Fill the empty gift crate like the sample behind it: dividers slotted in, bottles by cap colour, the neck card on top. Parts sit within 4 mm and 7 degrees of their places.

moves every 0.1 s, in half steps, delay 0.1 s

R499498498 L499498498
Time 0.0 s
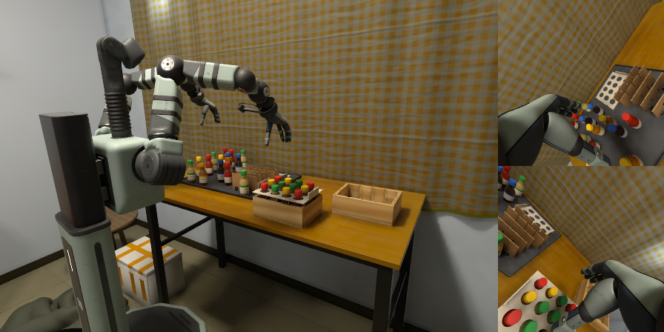C516 R520549508500600500568500573080t513490603i518589604m503590605r489590602e441487481 L451539588500600499432499427081t513510603i518411604m503411605r489410602e368493564

R499494498 L499494498
R497484499e503484501 L497484499e503486501
R497468499e502468503 L497468499e501468502
R499454498e503458501 L498454497e503458501
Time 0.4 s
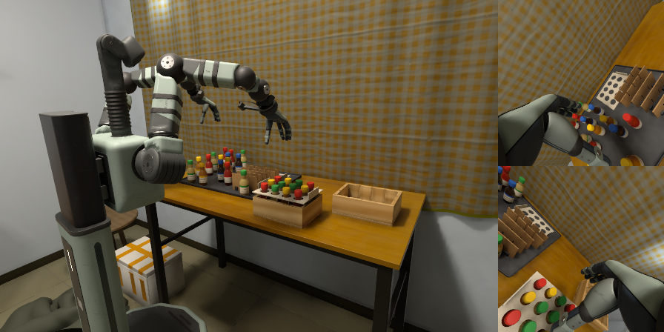C516 R520545509500600500568500573080t513490603i518589604m503590605r489590602e440483480 L451535588500600499432499427081t513510603i518411604m503411605r489410602e368489564

R499446498e501456497 L498446497e504456495
R499450498e501458497 L499450498e502458496
R496458498e503462501 L499458498e503462501
R497462499e502462503 L499462498e502464503
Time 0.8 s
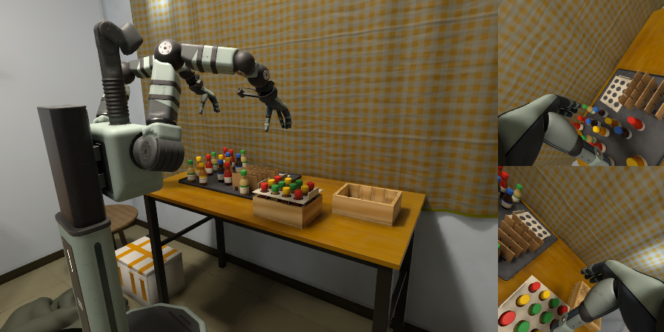C516 R520534508500600501568500573080t513490603i518589604m503590605r489590602e440474480 L451524588500600499432499427081t513510603i518411604m503411605r489410602e368480563

R499462498e504462502 L497462499e501462502
R499462498e504462502 L497460499e503460501
R497460499e503460501 L499458498e503460501
R497464499e502460503 L499464498e502462503
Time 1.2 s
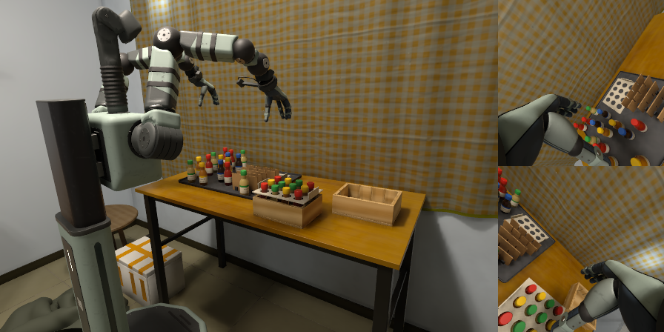C516 R520525509500600500568500573080t513490603i518589604m503590605r489590602e440465480 L451516588500600499432499427081t513510603i518411604m503411605r489410602e368471563

R498476497e504468507 L499478498e501470506
R499492498
L497500499
hold
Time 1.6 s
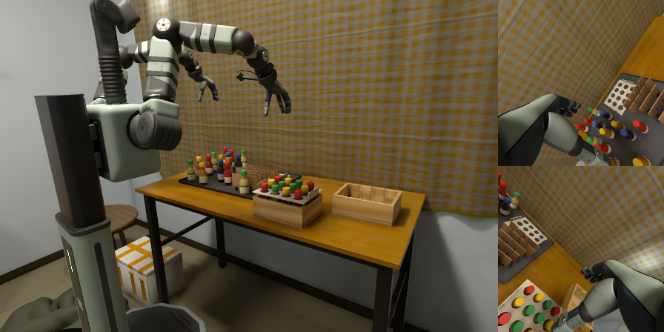C516 R520523509500600500568500573080t513490603i518589604m503590605r489590602e441461481 L451513588500600499432499427081t513510603i518411604m503411605r489410602e368467564

hold
hold
hold
Re502492483
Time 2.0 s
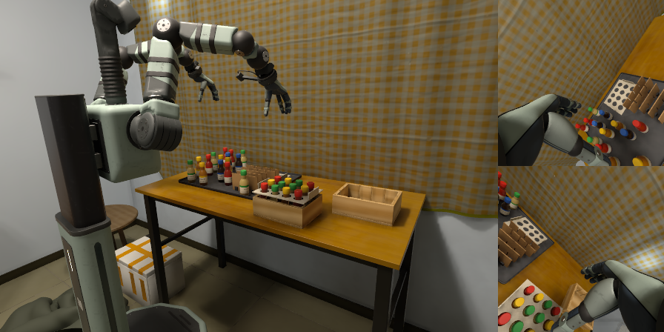C516 R520523509500600500568500573080t513490603i518589604m503590605r489590602e441461481 L451513588500600499432499427081t513510603i518411604m503411605r489410602e368467564

Re503488468
hold
hold
hold
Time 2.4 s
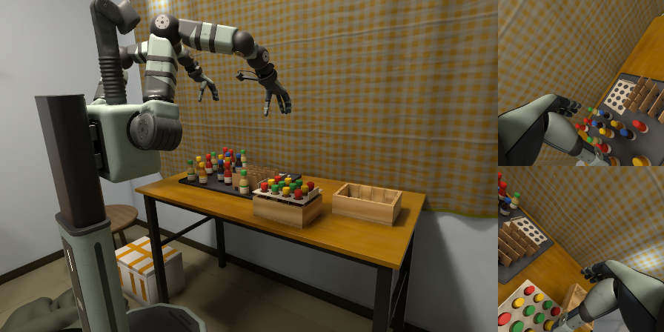C516 R520523508500600501568500573080t513490603i518589604m503590605r489590602e440459477 L451513588500600499432499427081t513510603i518411604m503411605r489410602e368467564

hold
B500499498
B502496492
B504490483
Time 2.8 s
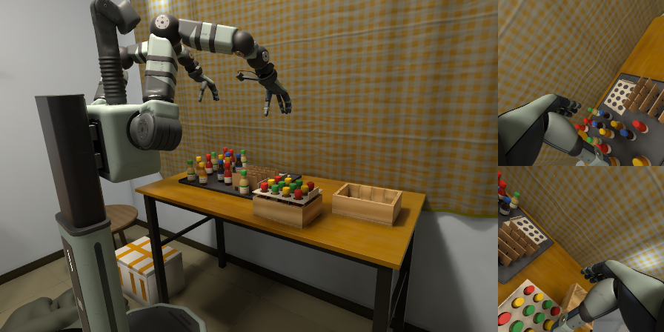C516 R521523507500600500569500573080t513490603i518589604m503590605r489590602e441459476 L452513587500600499431499428081t513510603i518411604m503411605r489410602e370467564

B507484472
B509478462
B511472453
B512467446
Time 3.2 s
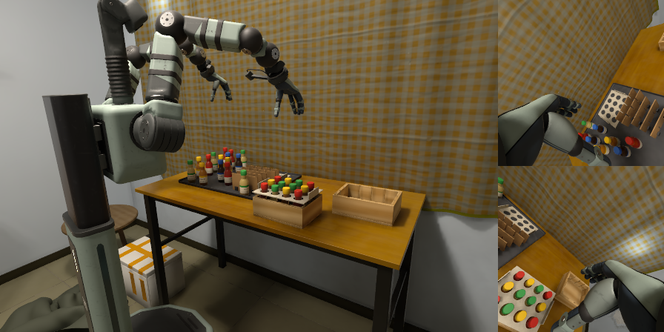C516 R533523488500600500576500564080t513490603i518589604m503590605r489590602e451459466 L474513575500600499423499436081t513510603i518411604m503411605r489410602e389467561

B513464439
B514461432
B515458428
B516456425
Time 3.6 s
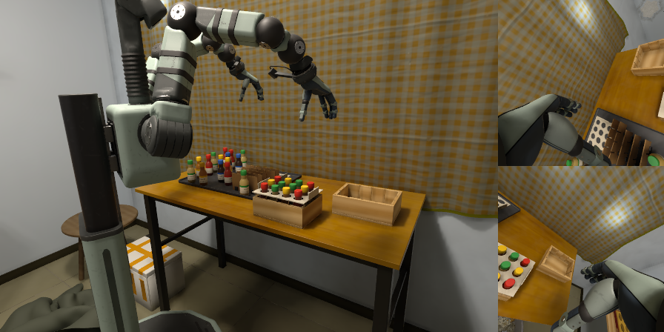C516 R549523449500600500588500548080t513490603i518589604m503590605r489590602e463459444 L509513547500600499412499453081t513510603i518411604m503411605r489410602e423467550

B516455423
B516454422
B516454423
B516456425
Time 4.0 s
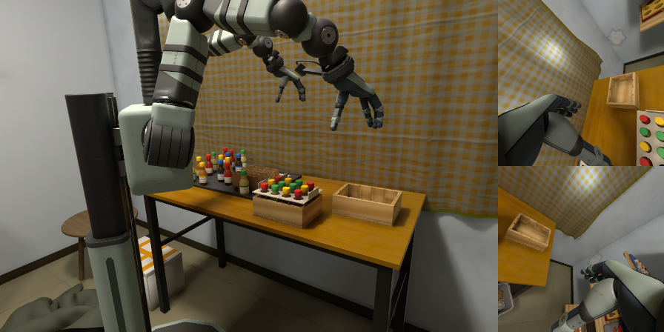C516 R558523401500600501597500525080t513490603i518589604m503590605r489590602e473459417 L543513505499600499403499475081t513510603i518411604m503411605r489410602e459467529

B515459429
B514462434
B512465440
B511469448
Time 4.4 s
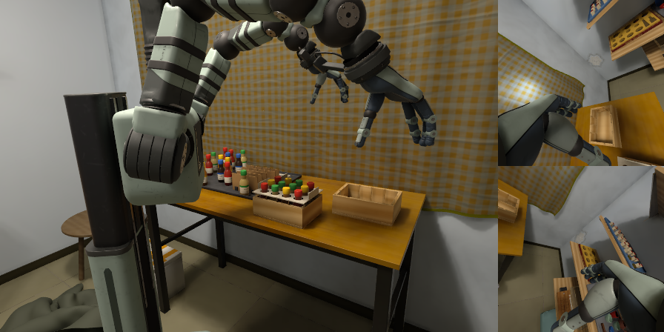C516 R556523358500600501600500505080t513490603i518589604m503590605r489590602e476459392 L562513463499600500400499496081t513510603i518411604m503411605r489410602e485467505

B510475456
B508480465
B506485474
B504491485
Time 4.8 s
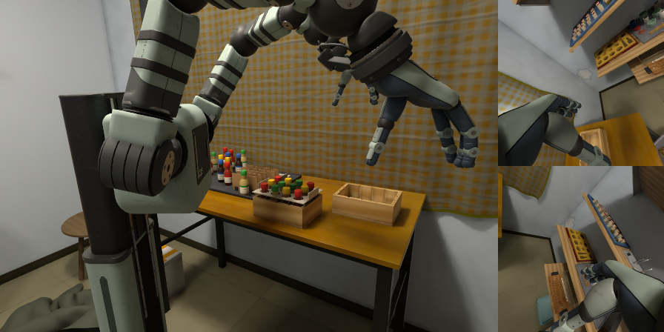C516 R551523335500600501600500493080t513490603i518589604m503590605r489590602e475459378 L569513439499600500400499507081t513510603i518411604m503411605r489410602e498467489

B502497494
hold
hold
hold
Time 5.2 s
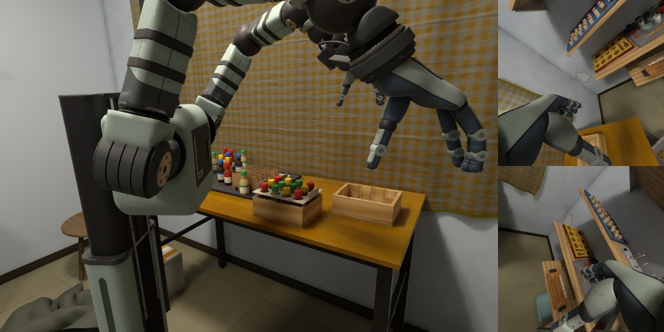C516 R550523334500600500600500492080t513490603i518589604m503590605r489590602e475459377 L569513438499600500400499508081t513510603i518411604m503411605r489410602e499467488

hold
hold
hold
Li501500500r500509501
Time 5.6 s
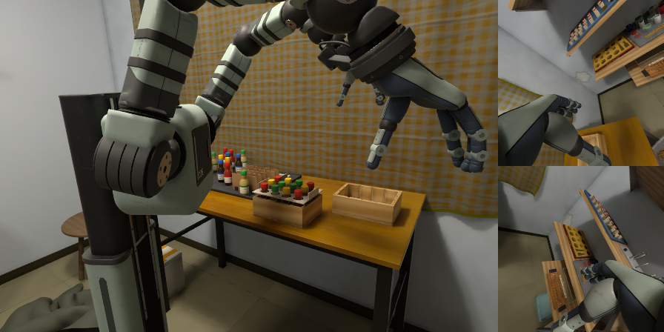C516 R550523334500600501600500492080t513490603i518589604m503590605r489590602e475459377 L569513437499600500400499508081t513510603i518411604m503411605r489410602e499467487

Lm501500500r500536496
Li502500500m502500500r502553473
Lr502543457
Lr502520463
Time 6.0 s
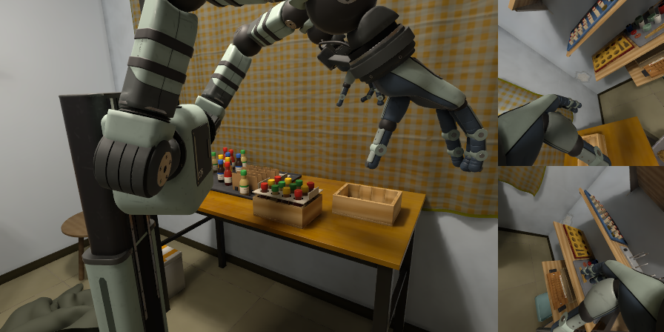C516 R550523334500600501600500492080t513490603i518589604m503590605r489590602e475459377 L569513437499600500400499508081t513510603i520411604m505411605r491463577e499467487

hold
Lr500501494
Lr500500496
Lr500499496e493494495
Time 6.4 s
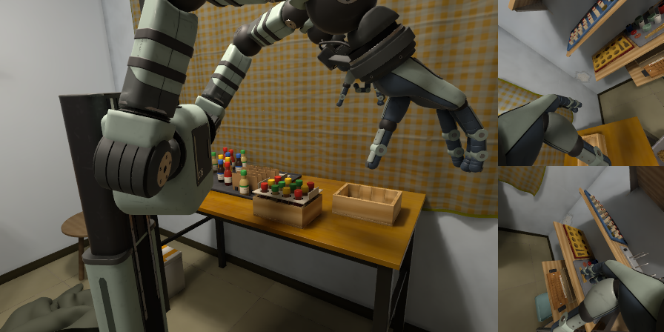C516 R550523334500600501600500492080t513490603i518589604m503590605r489590602e475459377 L569513437499600500400499508081t513511603i520411604m505411605r491467558e499467487

Le479484487
Le468478481
Le466478478
L497500499e468480477
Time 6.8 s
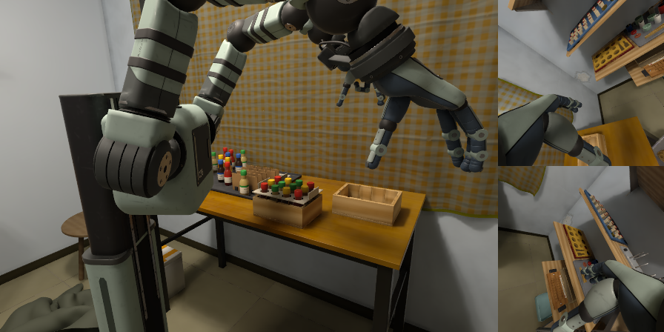C516 R550523334500600500600500492080t513490603i518589604m503590605r489590602e475459377 L569513437499600500400499508081t513511603i520411604m505411605r491466555e492462484

Le469482474
L499498503t500498501i500504501m500502500e472484475
L501488513500498500500t500495501i500508501m500505500e480490486
L502482527500496500500t500492501i500510501m500508500
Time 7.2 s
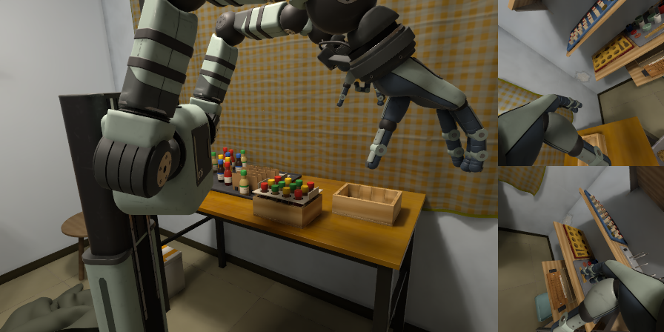C516 R550523334500600501600500492080t513490603i518589604m503590605r489590602e475459377 L570512438499600500400499508081t513508604i520416605m505413605r491466555e486459480

L509498555500492500500t500490501i500510500m500510500
L516520583499486498500t500490500i500510500m500511500
L518534596500484500500t500489500i500511500m500511500
L518536600500486500500t500489500i500511500m500511500
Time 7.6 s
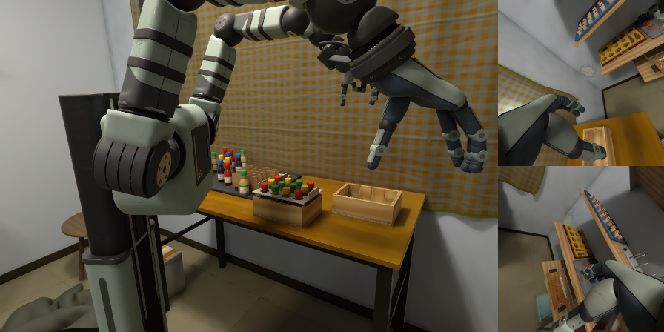C516 R550523334500600501600500492080t513490603i518589604m503590605r489590602e476459377 L573515454499600500400499499056t513496605i520429606m505426605r491466555e486460487

L517536598500486500500t500489500i500511500m500511500
L516534597500484500500t500489500i500511500m500511500
L517536598502484499500t500490500i500511500m500511500
L517536598502484499500t500490500i500506500m500511500
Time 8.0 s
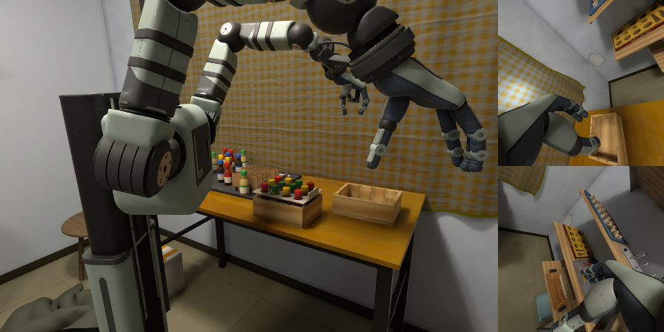C516 R550523334500600501600500492080t513490603i518589604m503590605r489590602e475459377 L577524476499600500401499487029t513483605i520443606m505440605r491466555e487464497

L516534597500484500500t500491500i500505500m500505500
L515534598500484500500t500496500m500505500
L509536596502484499500t500498500m500501500
L502538596501484497500t500492497i499505498m500506498r500500499e506528543
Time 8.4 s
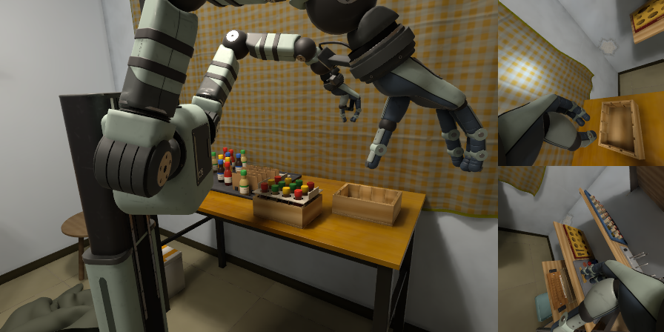C516 R550523334500600500600500492080t513490603i518589604m503590605r489590602e475459377 L581532498499600500403499475016t513476605i520448606m505447605r491466555e489469504

L493538596499484498500t500498500i500500499m500501500r501500500e501530546
L484540597500484500500i500499500e494528542
L473538594502482499500r500500501e487526542
L464540590502482499500e481522539
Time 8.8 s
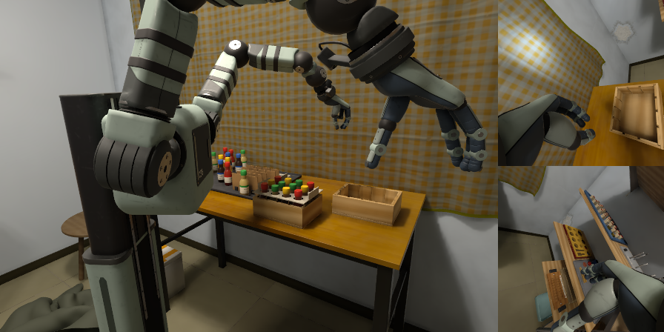C516 R550523334500600500600500492080t513490603i518589604m503590605r489590602e475459377 L578541520500600499407500463013t513473605i520448605m505448605r492466555e487475515

L456540583500484500500e473518534
L453538575500484500500e474510522
L458532556502488499500e492470470
L465520536502492499500e501456449
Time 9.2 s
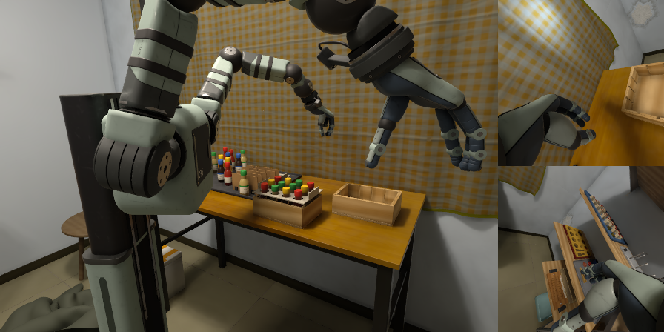C516 R550522335500600500600500492080t513490603i518589604m503590605r489590602e475459376 L569550537500600499412500452014t513474605i520448605m505448605r492466556e482474517

L468510525500492500500e498476473
L471512526500492500500e497492490
L468516532500492500500e498492489
L450526545500490500500e498490485
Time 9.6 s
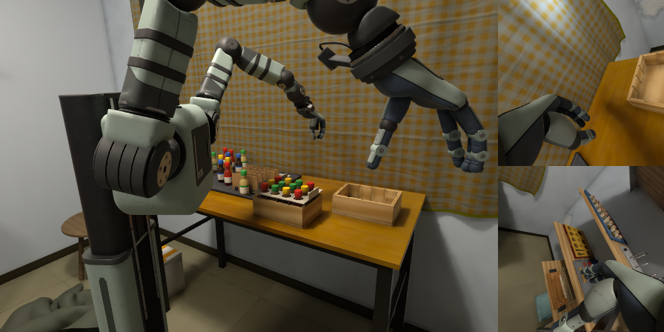C516 R550523334500600500600500492080t513490603i518589604m503590605r489590602e475459376 L562554544500600500415500447014t513474605i520448605m505448605r492466556e481471512

L432534558500488500500e497490488
L425536562500486500500e498496497
L423538563500484500500e504502502
L424540564500484500500e513506502
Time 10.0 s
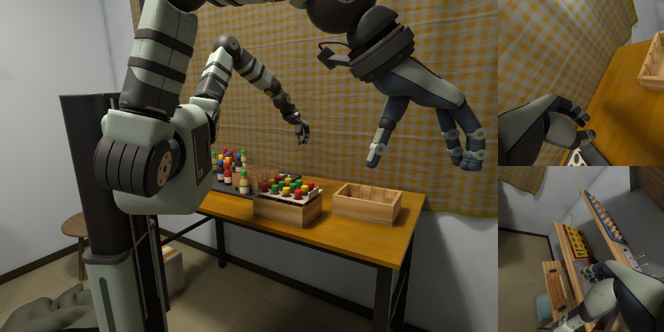C516 R550523334500600500600500492080t513490603i518589604m503590605r489590602e475459377 L547562557500600499421500438014t513474605i520448605m505448605r492466556e480469511

L424540564500484500500e523510503
L424538564500484500500e527516507
L424536564500484500500e531524514
L423538563500484500500e533530521
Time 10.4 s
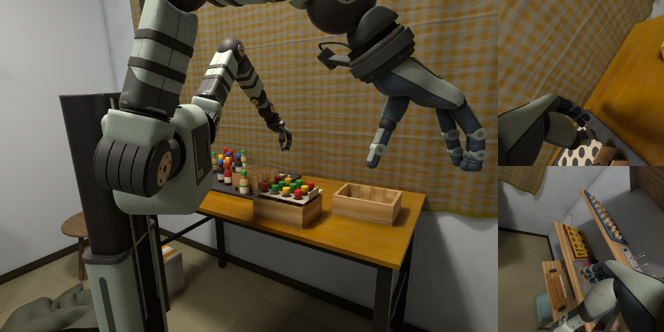C516 R550523334500600500600500492080t513490603i518589604m503590605r489590602e476459376 L530571572500600499429499429014t513474605i520448605m505448605r492466556e486473513

L423538563502484499500e534538527
L424538564502484499500e528546532
L426538563500486500500e518552540
L432540558500486500500e506552543
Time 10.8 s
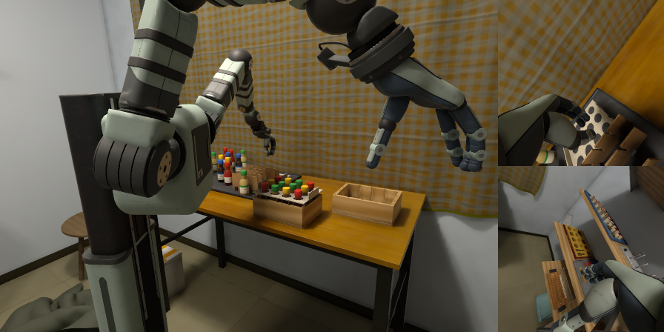C516 R550523334500600500600500492080t513490603i518589604m503590605r489590602e476459376 L514579587500600500438500422014t513474605i520448605m505448605r492466556e491482520

L444542546500488500500e492544542
L465540527e491536533
L486532508502498499500e498526520
L497518499e501514509
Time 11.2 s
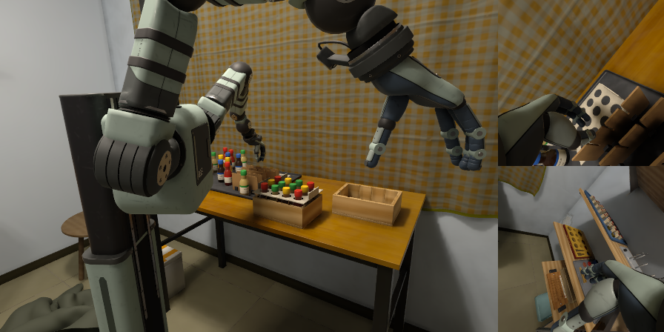C516 R550523334500600500600500492080t513490603i518589604m503590605r489590602e476459376 L506588594500600500442500418014t513474605i520448605m505448605r492466556e490490527

L500504496e499504503
hold
hold
hold
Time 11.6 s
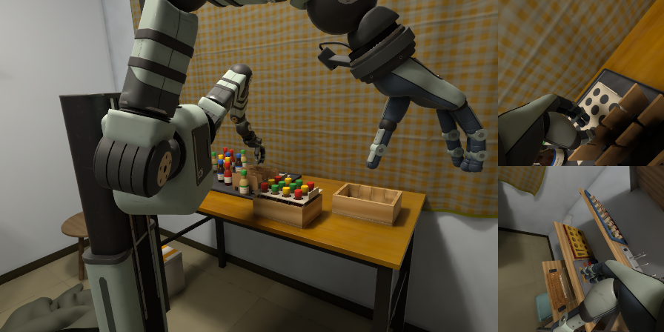C516 R550523334500600500600500492080t513490603i518589604m503590605r489590602e476459376 L506589593500600500442500418014t513474605i520448605m505448605r492466556e490491528

hold
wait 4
L496496498
hold
hold
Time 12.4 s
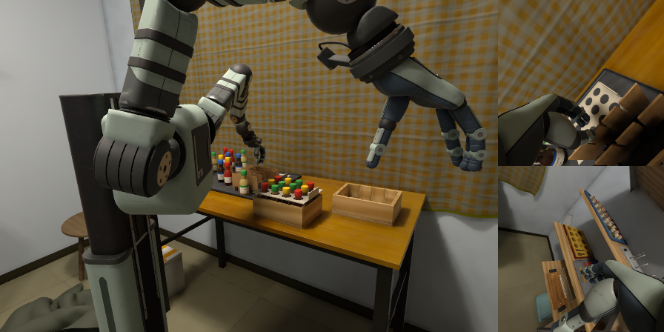C516 R550523334500600500600500492080t513490603i518589604m503590605r489590602e476459376 L506589593500600500442500418014t513474605i520448605m505448605r492466556e490491528

hold
L490506506
L483516514500502500500
L487528510
L495532503t500497500i500501500m500502500
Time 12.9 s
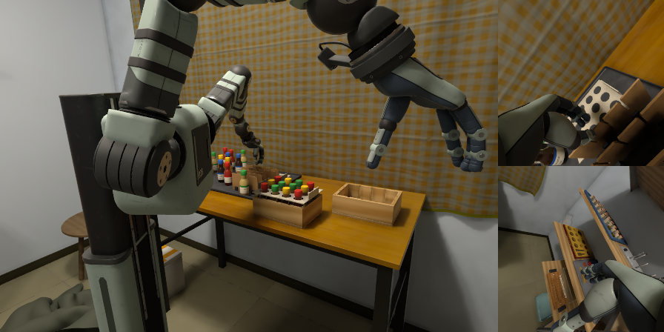C516 R550523334500600500600500492080t513490603i518589604m503590605r489590602e476459376 L504592595500600500442500419014t513474605i520448605m505448605r492466556e488494530

L499526498t500494500i500505500m500505500
L498518497t500494500m500505500
L498510497t500494500i500505500m500506500
L497502499t500494500i500505500m500506500
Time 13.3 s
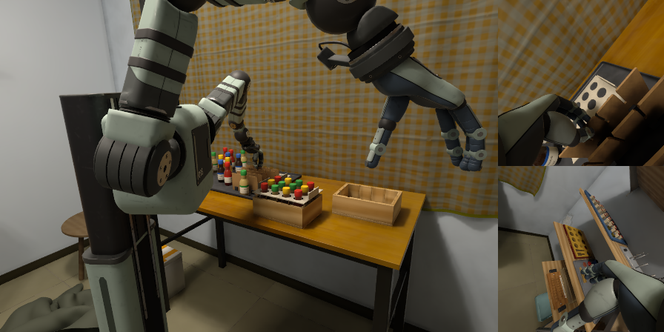C516 R550523334500600500600500492080t513490603i518589604m503590605r489590602e476459376 L504597595500600500442500419004t513468605i520452605m505452606r492466556e488497532

Li500505500m500505500
Lt500496499i500501500m500502499
Lt500492496i499502498m500503497r500500499
Lt501488495i499503498m499504497r500500497
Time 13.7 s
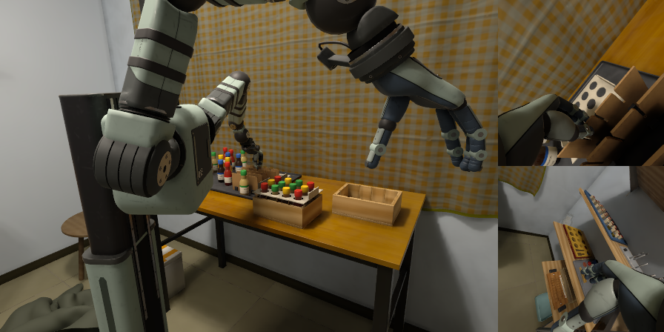C516 R550523334500600500600500492080t513490603i518589604m503590605r489590602e476459376 L504597596500600500442500419000t513467606i520454606m505455606r492466556e488497532

L499496498t501489496
L499492498i499505499m499506498
L498478497r500500498
L498464497
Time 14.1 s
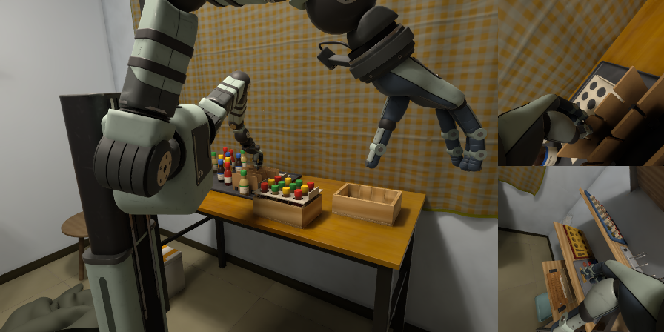C516 R550523334500600500600500492080t513490603i518589604m503590605r489590602e476459376 L504597596500600500442500419000t513466605i520454606m505455606r492466553e488496531

L503450494
L511442487m500505497r500500498
L534448467
L557458447
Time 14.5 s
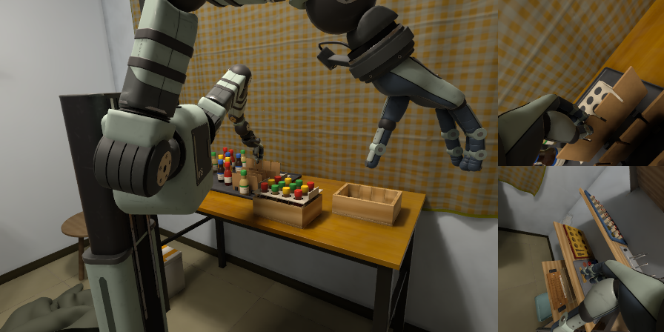C516 R550523334500600500600500492080t513490603i518589604m503590605r489590602e476459376 L506586594500600500442500419000t513466605i520455606m505455606r492466551e491488525

L571472434r500499498
L576482428502498499500
L576486428
L576488428r500499498
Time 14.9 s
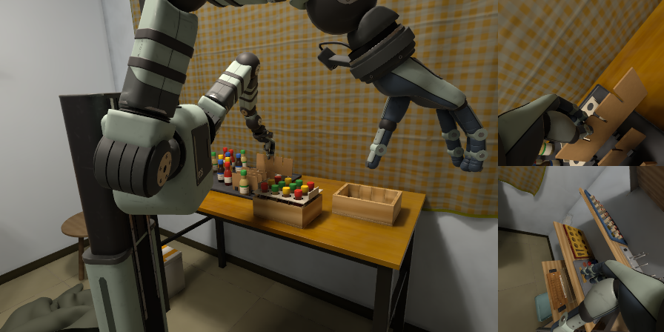C516 R550523334500600500600500492080t513490603i518589604m503590605r489590602e476459376 L522581579501600501442501418000t513466605i520455606m505455605r492465548e501481512

L575488429
L576486428503498501500
L576486428
L576486428
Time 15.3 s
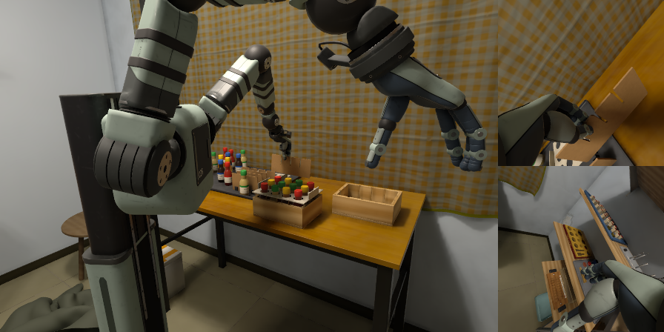C516 R550523334500600500600500492080t513490603i518589604m503590605r489590602e475459377 L540578564500600502443502418000t513466605i520455606m505455605r492464547e509478497

L576486428
L576486428502500499500
L575486429502498499500
L576486431502498499500
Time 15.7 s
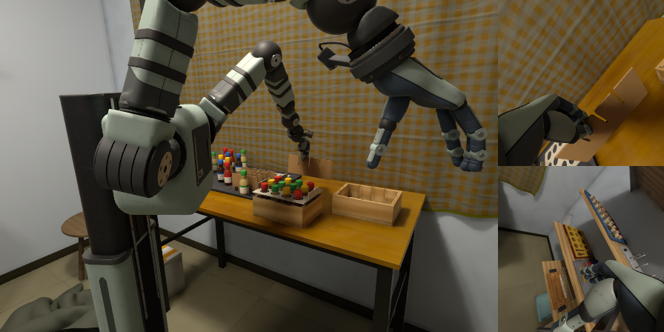C516 R550523334500600500600500492080t513490603i518589604m503590605r489590602e475459377 L557576548501600503444503417000t513466605i520455606m505455605r492464547e515479482

L577486430
L576486428502500499500
L575486429
L576486431502498499500
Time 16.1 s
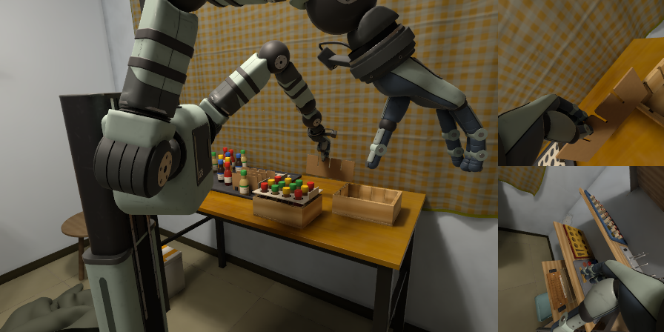C516 R550523334500600500600500492080t513490603i518589604m503590605r489590602e475459377 L575573532501600504444504417000t513466605i520455606m505455605r492464547e519482471

L577488430
L577488430
L574488432502500499500
L566492439
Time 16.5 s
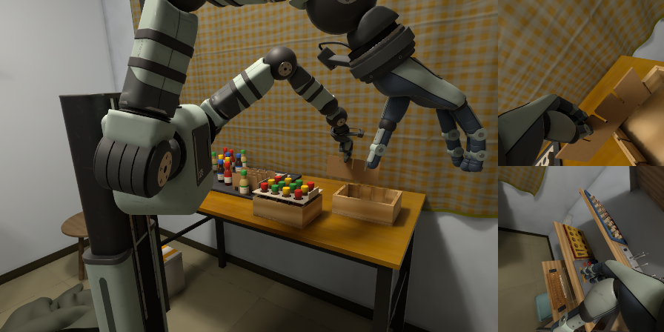C516 R550523334500600500600500492080t513490603i518589604m503590605r489590602e475459377 L593571517501600505445504416000t513466605i520455606m505455605r492464547e523488463

L545510458501498497500
L522526478
L508530493
L500524500
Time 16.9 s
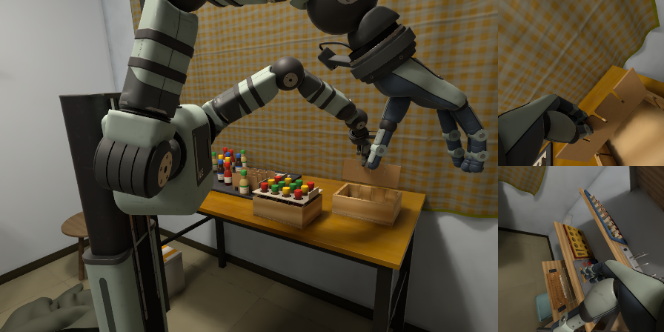C516 R550523334500600501600500492080t513490603i518589604m503590605r489590602e475459377 L602574508502600506446506416000t513466605i520455606m505455605r492464547e526495461

L497514502i499505498m500504499r500499500
hold
hold
hold
